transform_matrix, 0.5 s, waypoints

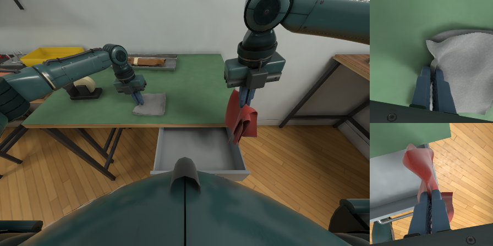R 389 -167 986, 0 -18 -98, 0 -98 18, 4. L 565 204 834, 0 -14 -99, -6 -99 14, 5. Base. Head 0 50. Camera 106 0 1232, 64 0 -77, 0 -100 0
right matrix: 1.000 0.001 -0.002 0.389 0.000 -0.984 -0.178 -0.167 -0.002 0.178 -0.984 0.986; gripper: 0.004
left matrix: 0.998 -0.060 -0.002 0.565 -0.059 -0.988 -0.142 0.204 0.006 0.142 -0.990 0.834; gripper: 0.005
base: 0.000 0.000 0.000
head: 0.001 0.872

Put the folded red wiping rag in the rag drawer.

right matrix: 1.000 0.002 -0.006 0.369 0.000 -0.984 -0.178 -0.167 -0.007 0.178 -0.984 0.982; gripper: 0.005
left matrix: 0.998 -0.060 -0.004 0.565 -0.060 -0.989 -0.137 0.203 0.004 0.137 -0.991 0.830; gripper: 0.007
head: 0.003 0.872
